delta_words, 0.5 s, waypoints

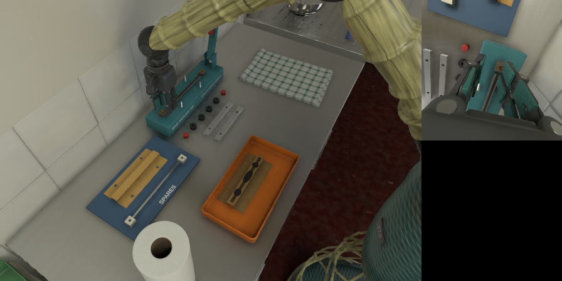R -152 716 719, 1 100 0, -85 1 52, 33. Base. Camera 832, -1 78 62, 100 1 0

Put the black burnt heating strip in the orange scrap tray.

R left 17 down 2 away 11 tipaway 0 B500500500
